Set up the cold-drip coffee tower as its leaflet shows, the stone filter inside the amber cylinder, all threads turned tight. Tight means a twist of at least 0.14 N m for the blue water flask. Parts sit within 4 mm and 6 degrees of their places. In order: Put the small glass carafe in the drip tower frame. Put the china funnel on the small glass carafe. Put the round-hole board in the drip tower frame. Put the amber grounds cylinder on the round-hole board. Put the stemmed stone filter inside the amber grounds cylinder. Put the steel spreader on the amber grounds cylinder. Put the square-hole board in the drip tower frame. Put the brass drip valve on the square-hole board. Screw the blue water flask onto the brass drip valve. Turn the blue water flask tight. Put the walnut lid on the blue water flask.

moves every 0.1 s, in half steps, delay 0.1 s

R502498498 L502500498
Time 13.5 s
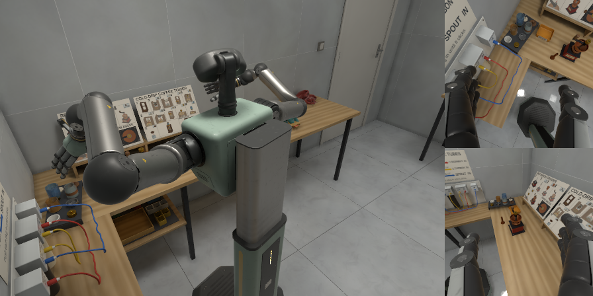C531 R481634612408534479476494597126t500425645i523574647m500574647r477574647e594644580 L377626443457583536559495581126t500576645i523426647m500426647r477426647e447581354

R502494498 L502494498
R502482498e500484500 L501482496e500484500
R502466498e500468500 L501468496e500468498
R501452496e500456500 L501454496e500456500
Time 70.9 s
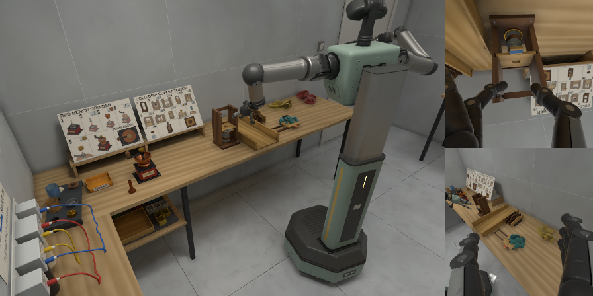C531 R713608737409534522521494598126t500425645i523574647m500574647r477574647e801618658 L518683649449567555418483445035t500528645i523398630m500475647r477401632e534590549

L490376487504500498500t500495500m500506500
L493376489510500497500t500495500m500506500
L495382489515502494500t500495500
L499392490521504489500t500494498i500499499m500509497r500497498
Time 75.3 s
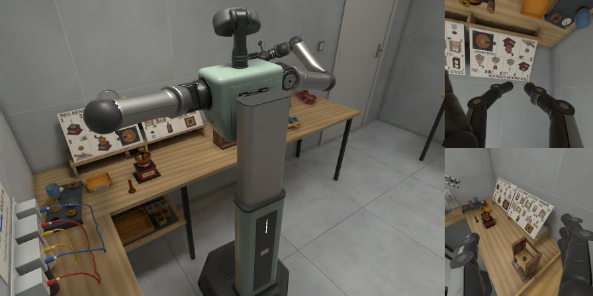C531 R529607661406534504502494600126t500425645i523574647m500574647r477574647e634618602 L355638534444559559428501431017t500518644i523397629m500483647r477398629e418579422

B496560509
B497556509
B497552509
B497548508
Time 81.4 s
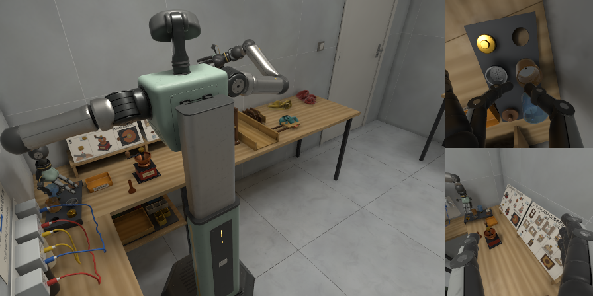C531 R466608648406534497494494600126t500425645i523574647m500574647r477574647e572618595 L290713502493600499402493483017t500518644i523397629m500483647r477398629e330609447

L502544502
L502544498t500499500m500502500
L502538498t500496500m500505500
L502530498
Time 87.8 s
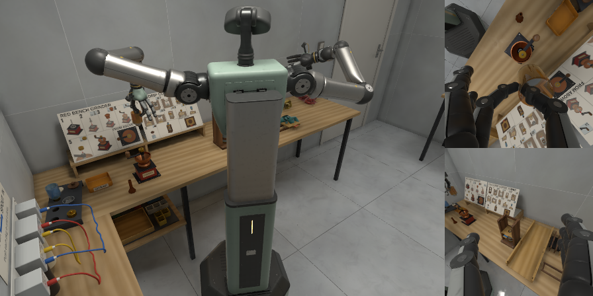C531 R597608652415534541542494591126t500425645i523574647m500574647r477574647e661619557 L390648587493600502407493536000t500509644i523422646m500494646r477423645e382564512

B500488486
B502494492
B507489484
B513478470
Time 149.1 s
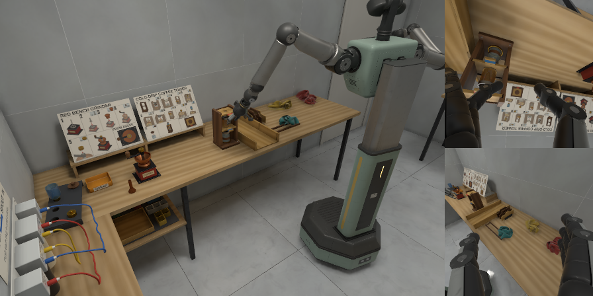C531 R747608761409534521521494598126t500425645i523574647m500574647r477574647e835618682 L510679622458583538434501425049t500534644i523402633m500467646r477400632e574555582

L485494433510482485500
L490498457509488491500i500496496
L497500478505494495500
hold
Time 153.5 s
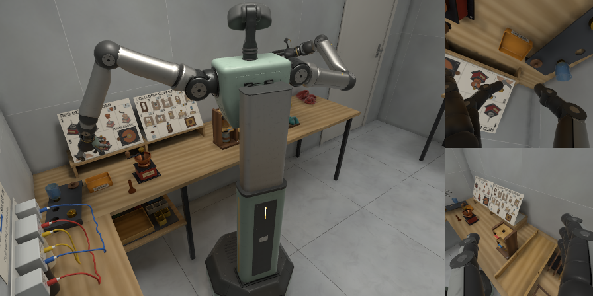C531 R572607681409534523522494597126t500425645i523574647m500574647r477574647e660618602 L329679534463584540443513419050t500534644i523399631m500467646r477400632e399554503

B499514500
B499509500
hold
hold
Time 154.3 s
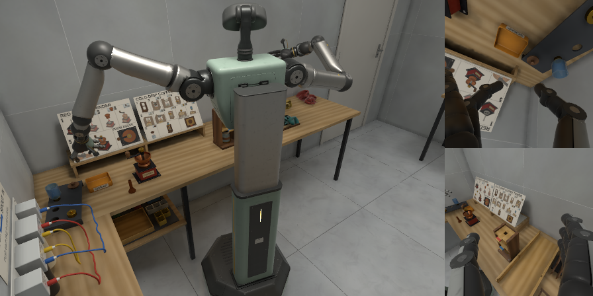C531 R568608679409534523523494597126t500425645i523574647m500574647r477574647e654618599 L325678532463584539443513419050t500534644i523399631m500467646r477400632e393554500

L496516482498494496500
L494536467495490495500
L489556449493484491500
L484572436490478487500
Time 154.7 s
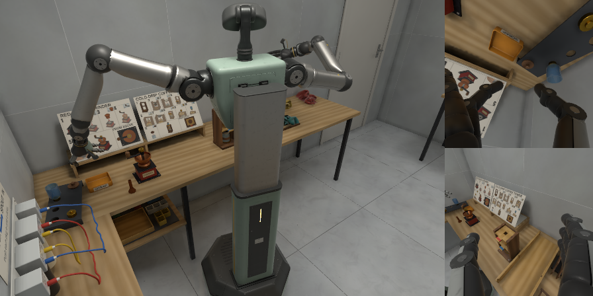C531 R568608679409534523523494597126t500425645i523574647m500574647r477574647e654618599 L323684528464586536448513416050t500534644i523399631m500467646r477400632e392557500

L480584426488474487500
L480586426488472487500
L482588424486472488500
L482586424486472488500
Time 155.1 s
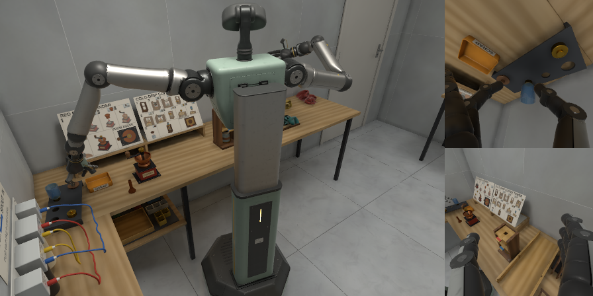C531 R567608679409534523523494597126t500425645i523574647m500574647r477574647e654618599 L318702512468592521466510406050t500534644i523399631m500467646r477400632e386571500

L483580430487472490500
L484570438489476493500
L490554451491482495500
L494536467494488497500
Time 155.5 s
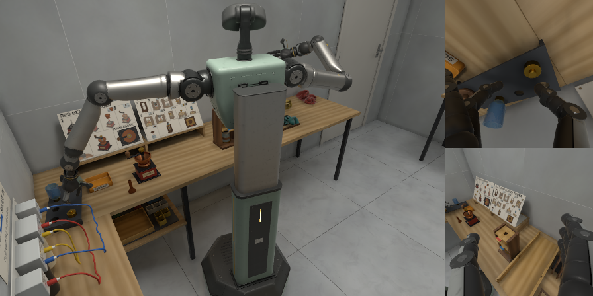C531 R567608679409534523523494597126t500425645i523574647m500574647r477574647e654618599 L314719497472596508485504401050t500534644i523399631m500467646r477400632e383589501

L498514484
hold
hold
hold
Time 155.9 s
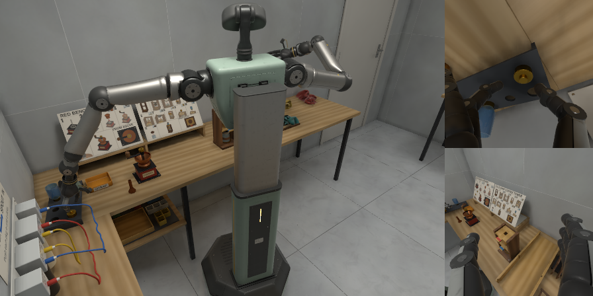C531 R567608679409534523523494597126t500425645i523574647m500574647r477574647e654618599 L314723494473596505489502401050t500534644i523399631m500467646r477400632e383595501

hold
hold
L491512495498500500500
L483526490
L485536490
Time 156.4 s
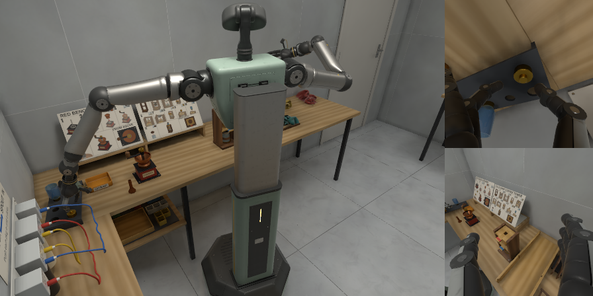C531 R568608679409534523523494597126t500425645i523574647m500574647r477574647e654618599 L313724494473596504489501401050t500534644i523399631m500467646r477400632e383597501

L489538491t500499500m500501500r500497497
L498536496t500496500m500505500
L502528498t500492500m500508500
L502512498t500499501m500501500
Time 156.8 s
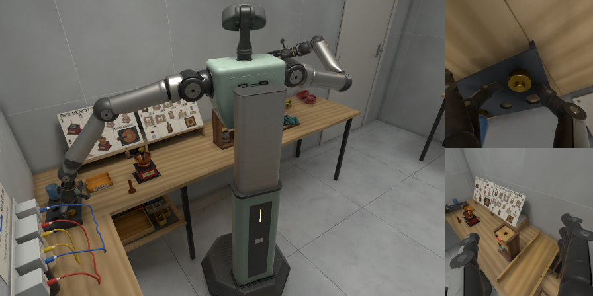C531 R567608679409534523523494597126t500425645i523574647m500574647r477574647e654618599 L310732493473596504489501401048t500533644i523399631m500468646r477401632e384608502

Lt500495499i500500499m500508498r500498498
Lt500488497i500502502m500518495r500501500
L502498500t500481494i500505504m500528490r500503503
Lt500481494i500506505r500505504
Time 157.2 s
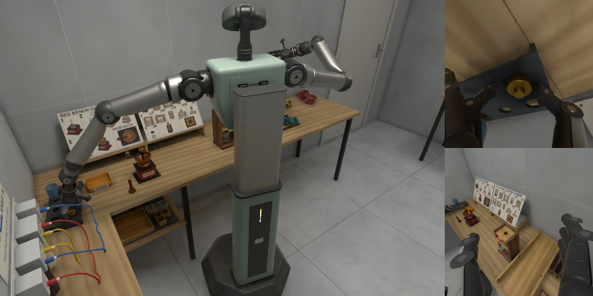C531 R567608679409534523523494597126t500425645i523574647m500574647r477574647e654618599 L310734492473596504489501401036t500529644i523401632m500475645r477403634e384611503

Lt500480494i500507505m500526490r500504503
Li500507505r500505503
Lt500481494r500504503
L502494498i500505503r500503502
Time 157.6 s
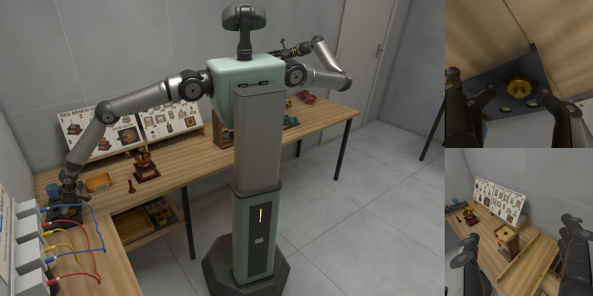C531 R567608679409534523523494597126t500425645i523574647m500574647r477574647e654618599 L310734492473596504489501401033t500527644i523408638m500476645r477408638e384611503

L500476498i500504503r500505503
L500456500i500504502r500502501
L502442512r500502501
L504438532500502500500i500501500r500503501
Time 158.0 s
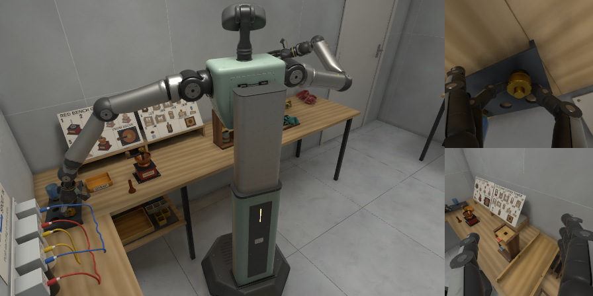C531 R567608679409534523523494597126t500425645i523574647m500574647r477574647e654618599 L310730493473596504489501401033t500527644i523413641m500476645r477413641e383605502

L503448568500506500500i500503501
L503460600500508500500i500504502r500504502
L505466614500510498500i500505502r500505502
L505460618500510498500i500505502r500505502
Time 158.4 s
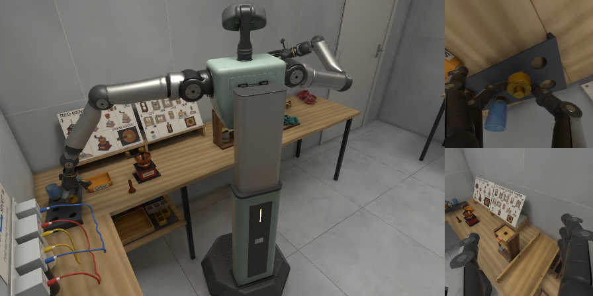C531 R568608679409534523523494597126t500425645i523574647m500574647r477574647e654618599 L310719506472596505486501401033t500527644i523417643m500476645r477417642e383593502

L516454611500510500500
L525444604500512500500
L538430592500514500500
L551418580502514500500
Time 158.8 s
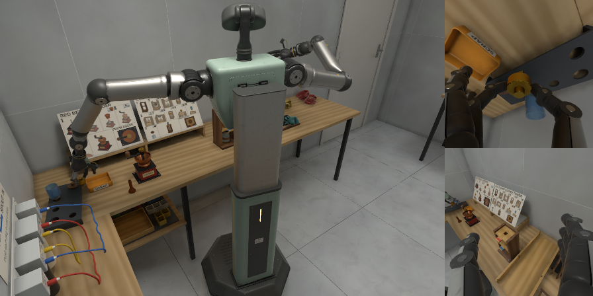C531 R567608679409534523523494597126t500425645i523574647m500574647r477574647e654618599 L314710531473596507478500403033t500527644i523422645m500476645r477421644e383588502

L560410561502514500500
L566406546500514500500
L571404535500516498500
L575404533502516498500
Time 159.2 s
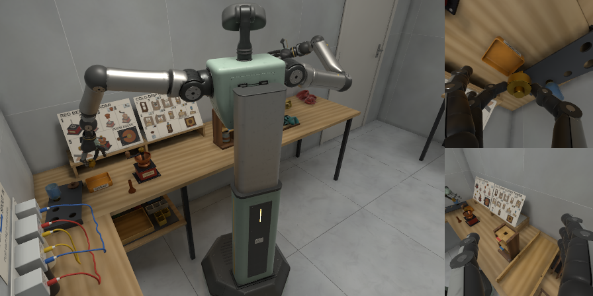C531 R567608679409534523523494597126t500425645i523574647m500574647r477574647e654618599 L326692545473596509467500405033t500527644i523422645m500476645r477421644e386573499

L574406529502514500500
L576406525500516500500
L583412516500520498500
L591418504502524498500
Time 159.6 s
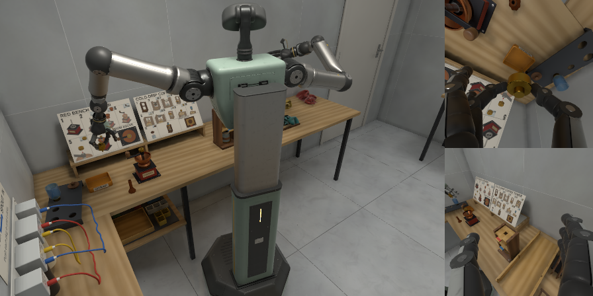C531 R568608679409534523523494597126t500425645i523574647m500574647r477574647e654618599 L342671551474596513456500410033t500527644i523422645m500476645r477421644e395556494

L593434490502528498500
L590448480500530498500
L568468479500524498500
L544482484502516498500
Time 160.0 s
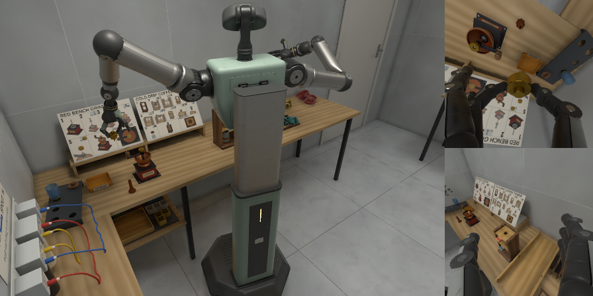C531 R568608679409534523523494597126t500425645i523574647m500574647r477574647e654618599 L362657550477596517439500421033t500527644i523422645m500476645r477421644e409543486

L521492491502508498500
hold
hold
hold
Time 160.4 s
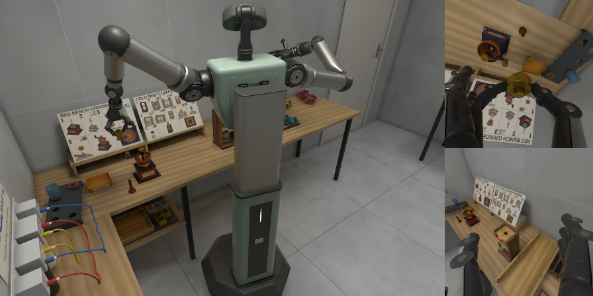C531 R568608679409534523523494597126t500425645i523574647m500574647r477574647e654618599 L368654548479596519433500426033t500527644i523422645m500476645r477421644e414540483

hold
hold
L499498496
L499498496
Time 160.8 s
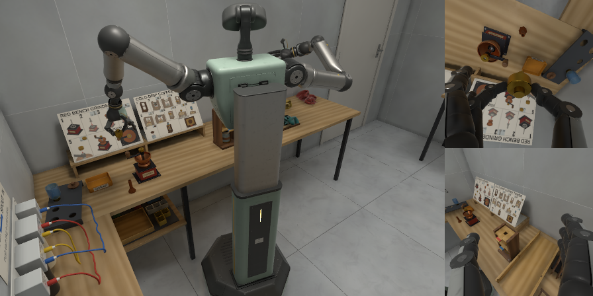C531 R568608679409534523523494597126t500425645i523574647m500574647r477574647e654618599 L368654548480596519433501426033t500527644i523422645m500476645r477421644e414540483

L499498496
hold
hold
B500498497
B502493490
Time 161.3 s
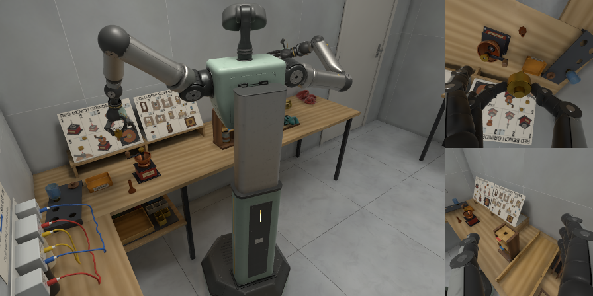C531 R568608679409534523523494597126t500425645i523574647m500574647r477574647e654618599 L368654548480596519433501426033t500527644i523422645m500476645r477421644e414540482

B504485478
B505476466
B506468456
B507461447
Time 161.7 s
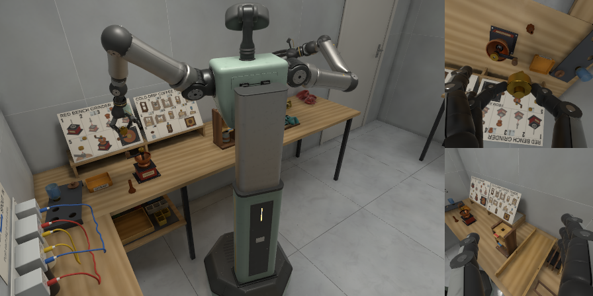C531 R580607679411535529528494596126t500425645i523574647m500574647r477574647e663618594 L373655560482596521429501430033t500527644i523422645m500476645r477421644e416540493

B508456439
B508451432
B509447426
B509446424
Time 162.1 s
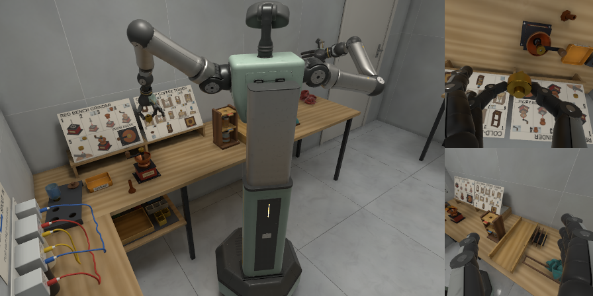C531 R625608676417534544545494589126t500425645i523574647m500574647r477574647e690618577 L399654596485596524417501444033t500527644i523422645m500476645r477421644e429540521

B509444421
B508446423
B508446424
B508450430
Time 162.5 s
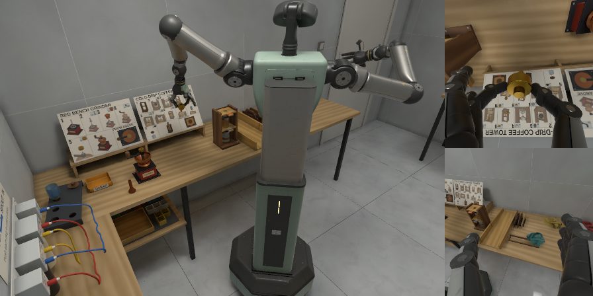C531 R679608659430534562565494576126t500425645i523574647m500574647r477574647e718618547 L441654635491596526406501465033t500527644i523422645m500476645r477421644e452540555

B508453434
B507458440
B507465451
B506472460
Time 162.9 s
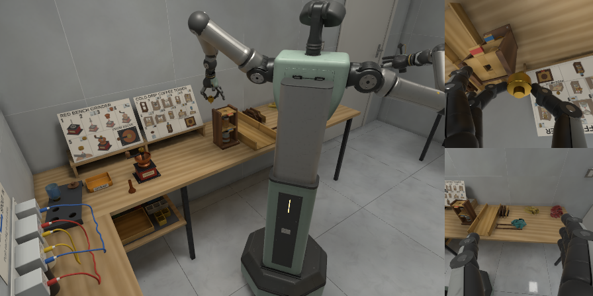C531 R721608634443534575579494562126t500425645i523574647m500574647r477574647e737618518 L483654658496596528401500484033t500527644i523422645m500476645r477421644e477540578

B504479470
B502487481
hold
hold
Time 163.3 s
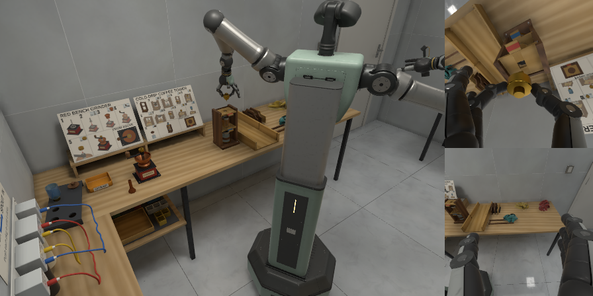C531 R739608620451534580584494554126t500425645i523574647m500574647r477574647e743618503 L504654666498596528400500493033t500527644i523422645m500476645r477421644e490540587

hold
hold
hold
hold
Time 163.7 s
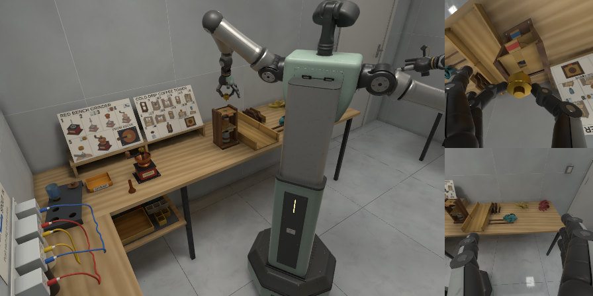C531 R737607621451534580584494554126t500425645i523574647m500574647r477574647e743618503 L502655667499596528400501494033t500527644i523422645m500476645r477421644e490540587

hold
hold
hold
hold
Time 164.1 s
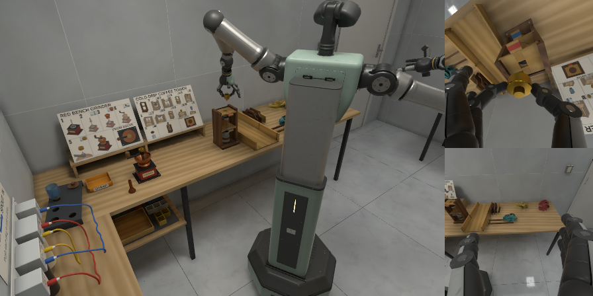C531 R738608620451534580584494554126t500425645i523574647m500574647r477574647e744618503 L503654666499596528400501494033t500527644i523422645m500476645r477421644e490540587

L497524506
L494548515
L489566524
L483568528
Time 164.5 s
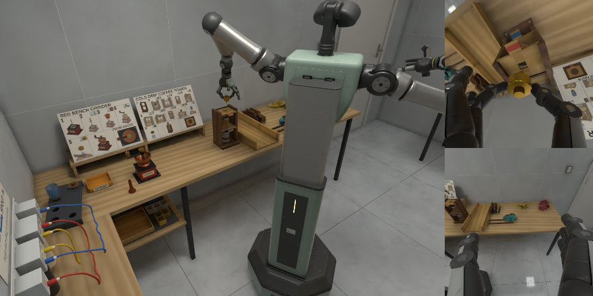C531 R738608620451534580584494554126t500425645i523574647m500574647r477574647e743618503 L503659668499596528400501494033t500527644i523422645m500476645r477421644e488543591

L483558526
L486540520500498500500
L493518507
L498502500500500500500
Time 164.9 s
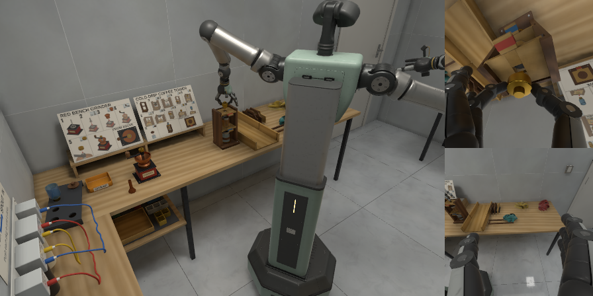C531 R738608621451534580584494554126t500425645i523574647m500574647r477574647e743618503 L499672674499596527400501493033t500527644i523422645m500476645r477421644e485552601

L500496498
hold
hold
hold
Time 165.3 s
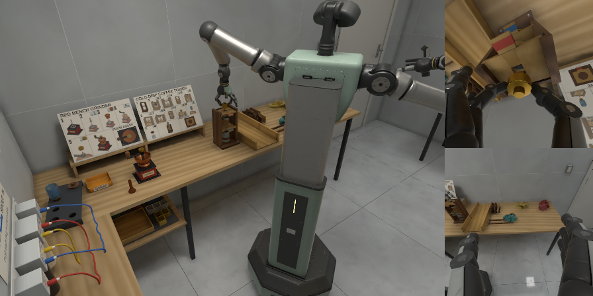C531 R738608620451534580584494554126t500425645i523574647m500574647r477574647e743618503 L499673675499596527400501493033t500527644i523422645m500476645r477421644e484553602

hold
L500498500
hold
hold
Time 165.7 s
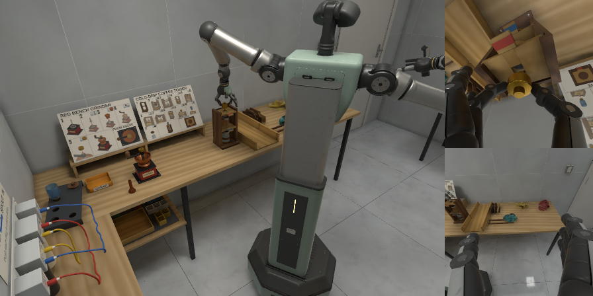C531 R738608620451534580584494554126t500425645i523574647m500574647r477574647e743618503 L499673675499596527400501493033t500527644i523422645m500476645r477421644e484553602

hold
L500500498
L500504498
L500508498
L502508498
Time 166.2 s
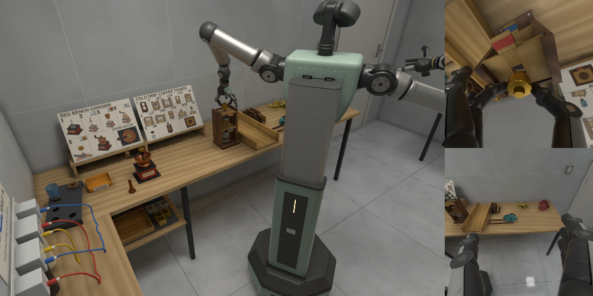C531 R738608620451534580584494554126t500425645i523574647m500574647r477574647e743618503 L499674675499596527400501493033t500527644i523422645m500476645r477421644e484553602

L502508498
L502508498
L500508498
L500508498
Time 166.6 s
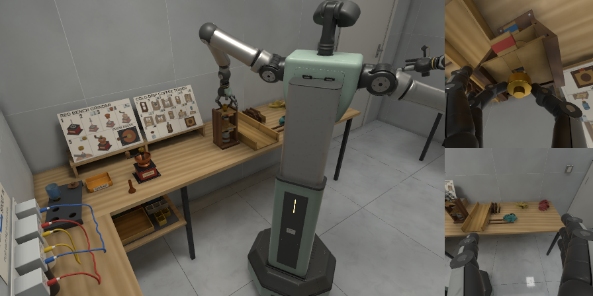C531 R738608620451534580584494554126t500425645i523574647m500574647r477574647e743618503 L500676675499596527400501493033t500527644i523422645m500476645r477421644e484555603

L499508496500498500500
L499508496
L500508498
L500508498
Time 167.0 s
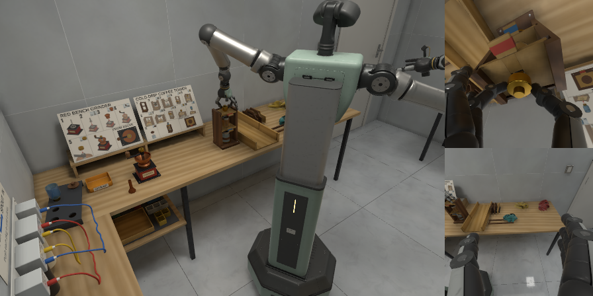C531 R738608620451534580584494554126t500425645i523574647m500574647r477574647e743618503 L500678675499596527400501492033t500527644i523422645m500476645r477421644e483556604

L499508496
L499508496
L500508498
L500508498
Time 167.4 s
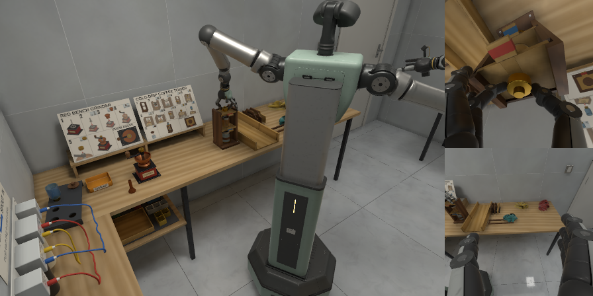C531 R738608620451534580584494554126t500425645i523574647m500574647r477574647e743618503 L500680675499596527400501492033t500527644i523422645m500476645r477421644e483557605

L500506498
L500502498
L500498498
hold
hold
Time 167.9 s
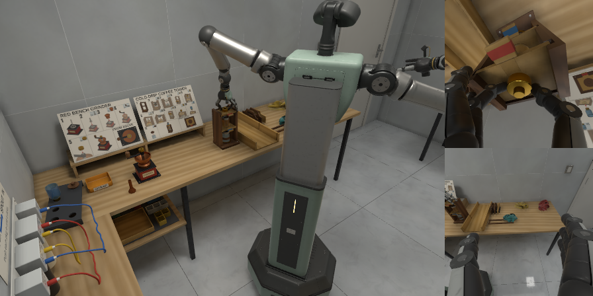C531 R738608620451534580584494554126t500425645i523574647m500574647r477574647e743618503 L500681675499596527400501492033t500527644i523422645m500476645r477421644e483558606

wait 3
L500500500t500488497m500518494r500501500
L500502500t500497499m500505499r500501500
Lt500501500m500499500r500499500
Lr500499500
Lt500501500m500499500
hold
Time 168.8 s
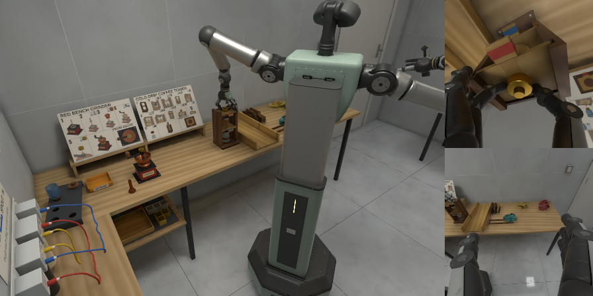C531 R738608620451534580584494554126t500425645i523574647m500574647r477574647e743618503 L500682675499596527400501492037t500529644i523422645m500474646r477421644e483558606

Lt500503500m500497500
Lt500504500m500496500
Lt500505500m500497500
L498496496
L498480496t500503500
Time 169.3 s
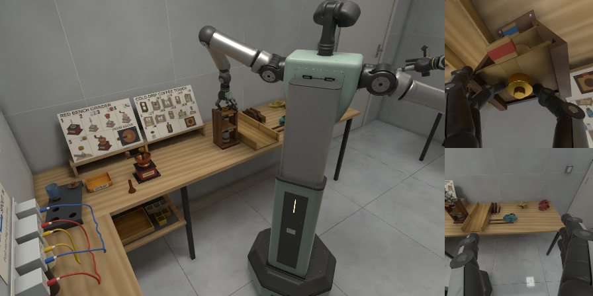C531 R738608620451534580584494554126t500425645i523574647m500574647r477574647e743618503 L500682675499596527400501492043t500532644i523422645m500471646r477421644e483559606

L494460497502500498500i500492496m500498500r500492496
L471450496505500493500t500503501i500486492m500495501r500485491
L444448489506500487500t500501501i500486492m500496501r500484490
L415454481500500488500t500504501i500487492m500494501r500485490
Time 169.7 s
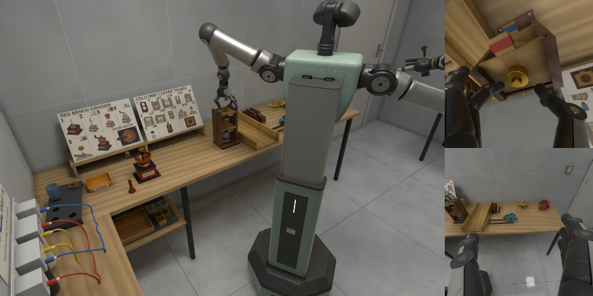C531 R738608621451534580584494554126t500425645i523574647m500574647r477574647e743618503 L497675675501596529400503492048t500534644i523416642m500469646r477415641e484554601

L392464473493498493500t500501500i500490493m500498500r500489492
L388476474484498500500t500504500i500491493m500495500
L401484480481498506500t500507500m500493500
L424490488481496508500t500509500m500491500r500498498
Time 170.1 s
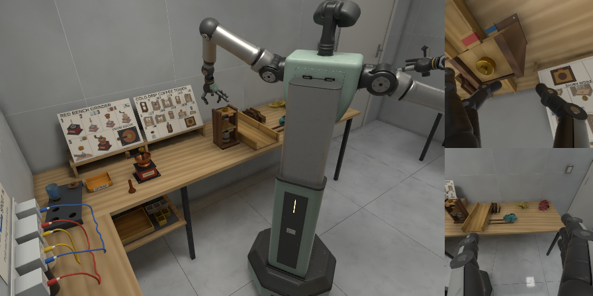C531 R738608620451534580584494554126t500425645i523574647m500574647r477574647e743618503 L477667670506597525401508491055t500537645i523401633m500464647r477400631e486548595

L453494492485496508500i500498498
L475496495t500505500
hold
L499498494500500502500
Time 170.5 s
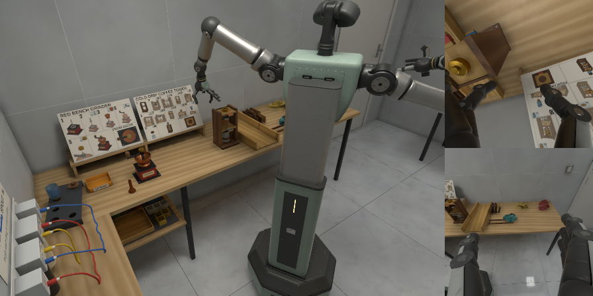C531 R738608621451534580584494554126t500425645i523574647m500574647r477574647e744618503 L465665669500599514401502489071t500545645i523398629m500456647r477398629e487548601

L499500496
hold
hold
B498504503
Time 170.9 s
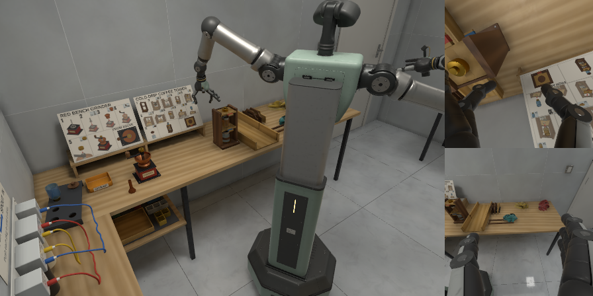C531 R738608620451534580584494554126t500425645i523574647m500574647r477574647e743618503 L465665669500599514401501489073t500546645i523398629m500456647r477398629e487548601

B494510507
B489518513
B485525518
B481532522
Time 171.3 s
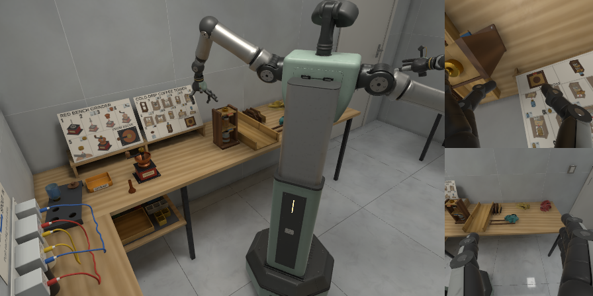C531 R733608623449534579583494556126t500425645i523574647m500574647r477574647e740618505 L459665665499599514401501486073t500546645i523398629m500456647r477398629e481548598

B478538526
B474544531
B471548535
B468552538
